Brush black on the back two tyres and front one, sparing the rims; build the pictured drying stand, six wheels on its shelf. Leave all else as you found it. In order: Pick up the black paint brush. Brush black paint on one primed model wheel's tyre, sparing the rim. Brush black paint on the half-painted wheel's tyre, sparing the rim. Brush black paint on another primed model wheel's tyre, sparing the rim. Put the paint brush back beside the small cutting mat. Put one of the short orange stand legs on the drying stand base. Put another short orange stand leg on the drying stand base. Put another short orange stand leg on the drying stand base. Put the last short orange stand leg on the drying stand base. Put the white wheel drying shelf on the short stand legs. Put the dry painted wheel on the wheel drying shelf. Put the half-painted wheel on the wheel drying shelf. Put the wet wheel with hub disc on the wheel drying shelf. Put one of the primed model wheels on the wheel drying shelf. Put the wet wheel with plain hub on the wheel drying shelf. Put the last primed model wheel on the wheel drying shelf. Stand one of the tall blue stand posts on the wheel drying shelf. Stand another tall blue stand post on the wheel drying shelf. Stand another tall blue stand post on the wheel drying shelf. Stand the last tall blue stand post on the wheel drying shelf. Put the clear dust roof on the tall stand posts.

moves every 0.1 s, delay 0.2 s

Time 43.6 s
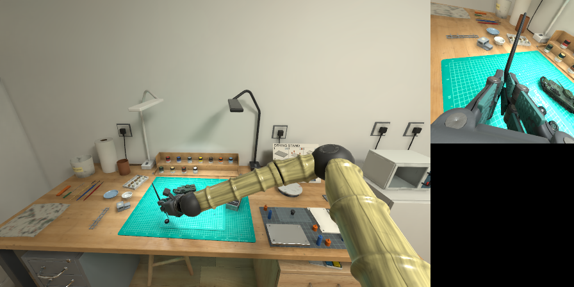C522 R442635402432550554563500578008e591560364

R500497500
R500497500
hold
hold
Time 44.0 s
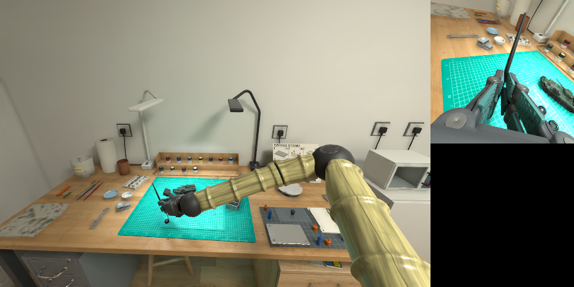C522 R442635402432550554563500578008e591560364

hold
R500499498
hold
R500502499
R500504499
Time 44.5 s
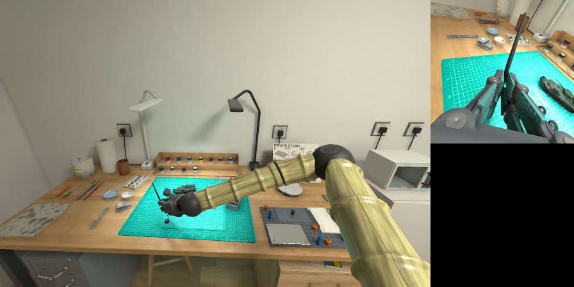C522 R442634402432550554563500578008e591560364

R500501500
R500496500
hold
hold
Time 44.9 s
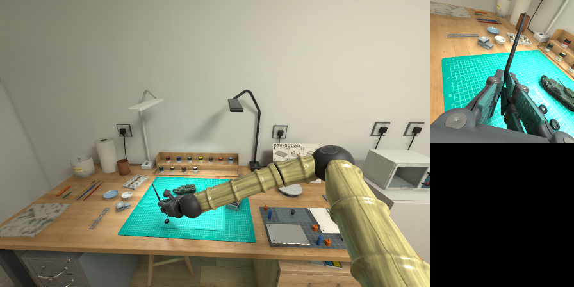C522 R442635402432550554563501578008e591561364

hold
hold
R500499499
R500500498
R500502498
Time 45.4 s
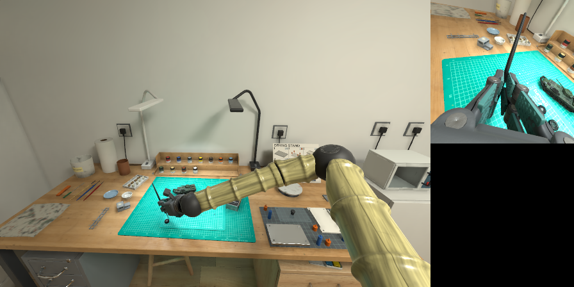C522 R442634402432550554563501578008e591560364

R500503499
R499500500
R499497500e499492499
Re499492499
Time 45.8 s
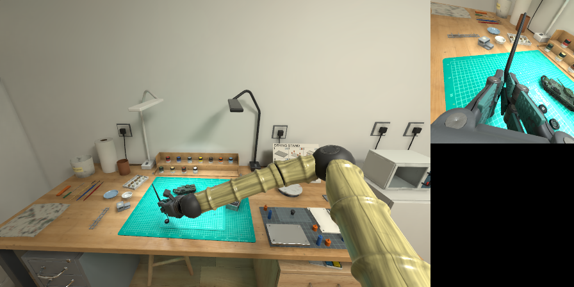C522 R442635401432550554563501578008e592561364

hold
R500500500
hold
hold
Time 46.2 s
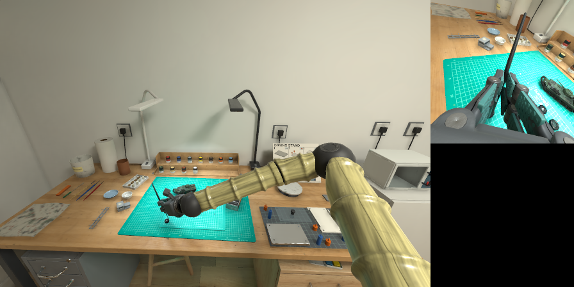C522 R442634401432550554562501578008e591559364

R500500499
R501500498
R500502499
R500503500
R500501500
R500497499
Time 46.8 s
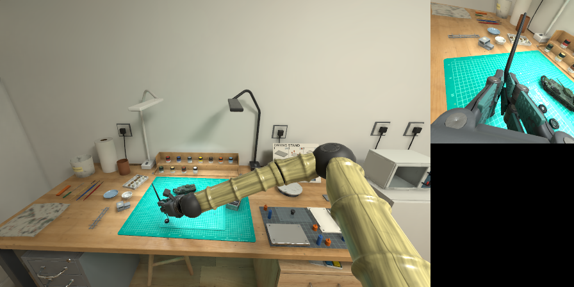C522 R442634401432550554563501578008e591559364

hold
hold
hold
hold
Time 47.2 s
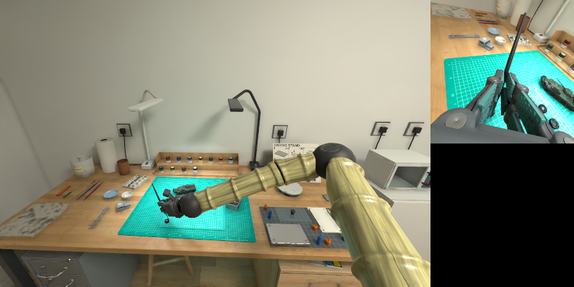C522 R442634401432550554563501578008e591559364

R499500499
R499502498
R499503499
R500500500
R500497500
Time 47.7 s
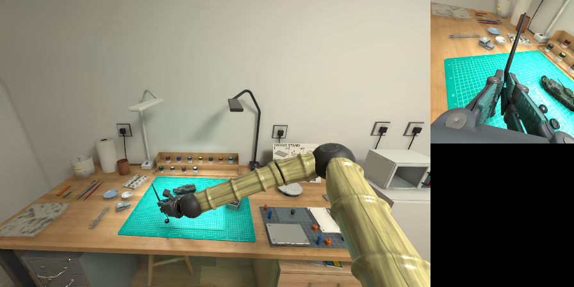C522 R442634401432550554562501578008e591559364

hold
hold
hold
R500499499
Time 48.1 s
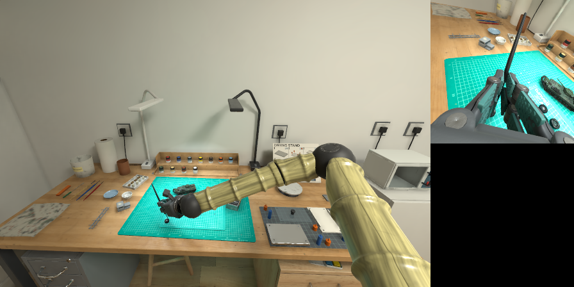C522 R442634400432550554563501578008e591559364

R500499498
R499502499
R499504500
R500501500
R500497500
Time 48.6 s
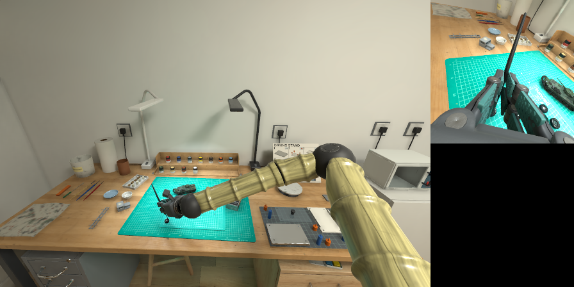C522 R442634400432550554563501578008e591559364

R500496499
hold
R500500500
hold
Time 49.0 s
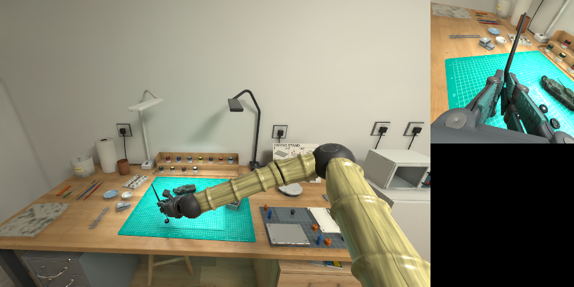C522 R442634400432550554562501578008e591559364

hold
R499500499
hold
R499502499
R499503499
R500501500
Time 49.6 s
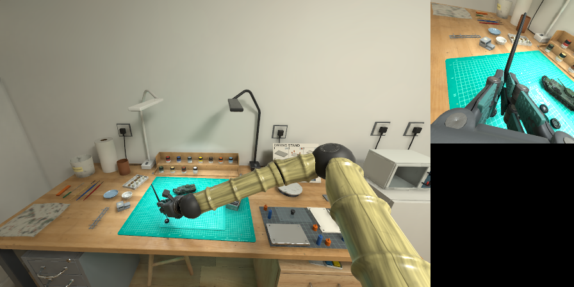C522 R442634400432550554563501578008e591559364

R500497500
hold
hold
hold
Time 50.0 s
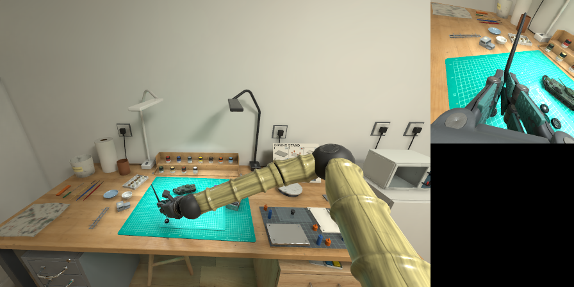C522 R442634400432550554563501578008e591559364

R499499499
R498500498
R499502499
R500504500
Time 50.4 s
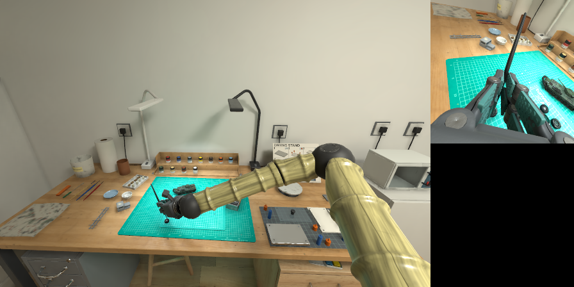C522 R441634400432550554563501578008e591559364

R500500500
R499496500
hold
hold
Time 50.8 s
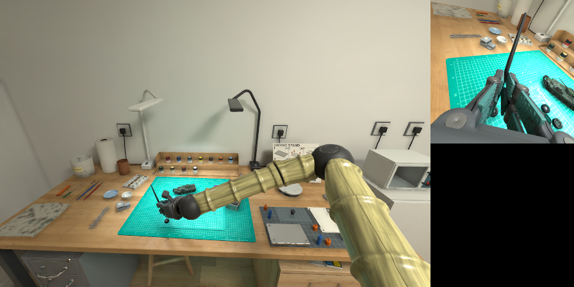C522 R441635399432550554563501578008e591560364

hold
R500500499
R499500498
R499502499
R499503500
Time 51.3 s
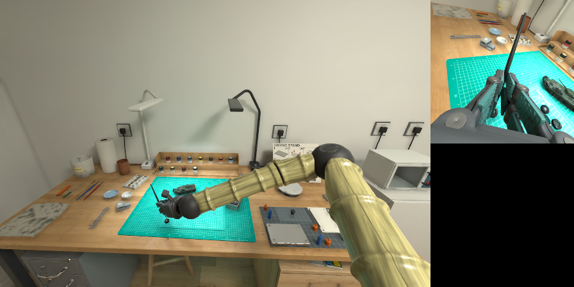C522 R441634399432550554563501578008e590559364

R500500500
R500497500
hold
R499499500
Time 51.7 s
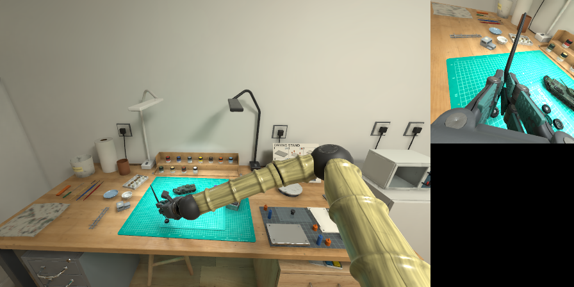C522 R441635399432550554563501578008e590560364

hold
hold
hold
R499500499
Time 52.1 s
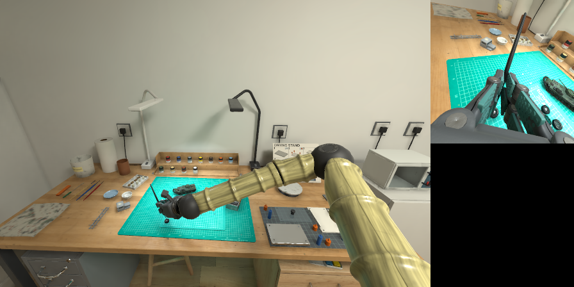C522 R441634399432550554563501578008e590559364

R499502499
R499503499
R500500500
R500497500
hold
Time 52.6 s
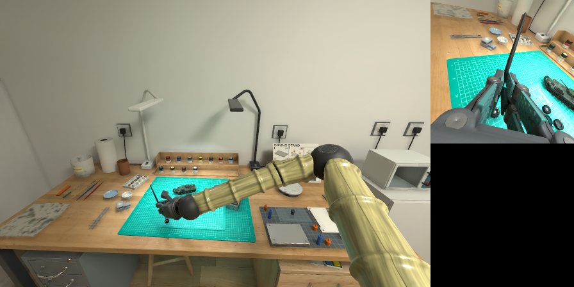C522 R441635399432550554563501578008e590560365

hold
hold
R499499499
R498500499
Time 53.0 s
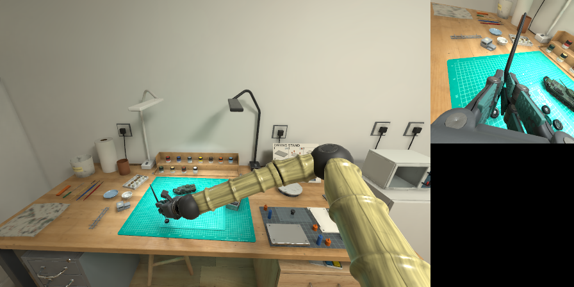C522 R440634399432550554563501578008e590560364

R498502500
R499503500
R500500500
R500497500
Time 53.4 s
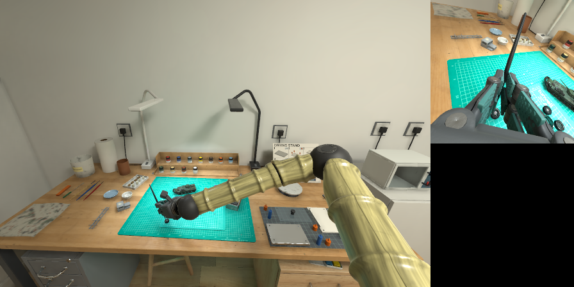C522 R440635399432550554563501578008e590560365

R500497500
hold
hold
R499500499
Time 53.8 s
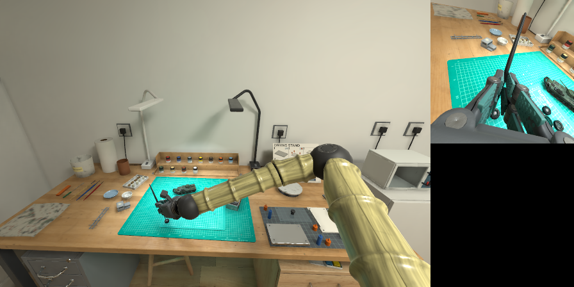C522 R440634399432550554563501578008e590560364

R498500499
R498502500
R499503500
R500500500
R500496500
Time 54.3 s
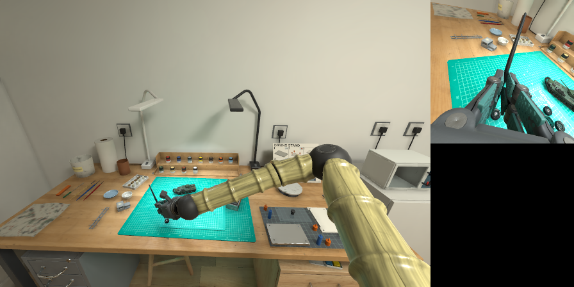C522 R439635399432550554563501578008e589560365

hold
hold
hold
R504499506
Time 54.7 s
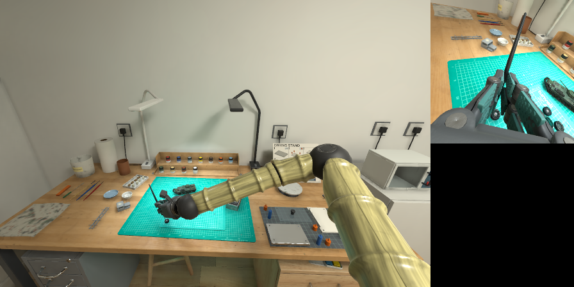C522 R439634399432550554563500578008e589560365

R507499512
R506500509
R502502503
R499503499
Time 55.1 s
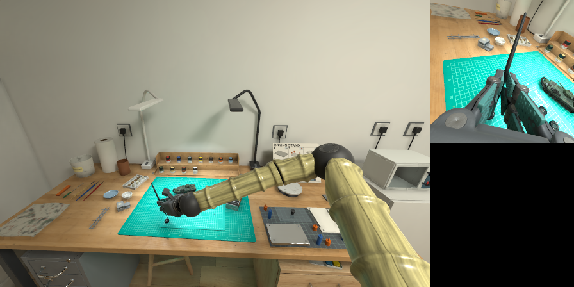C522 R441634402432550554563500578008e590559364

R499504499
R500500500
R500496500
hold
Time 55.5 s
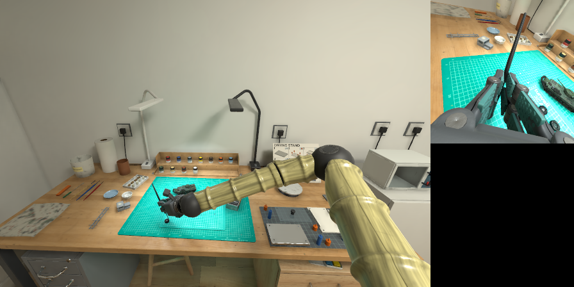C522 R442635402432550554563501578008e591560364

hold
hold
R500500499
R501500499
R501502499
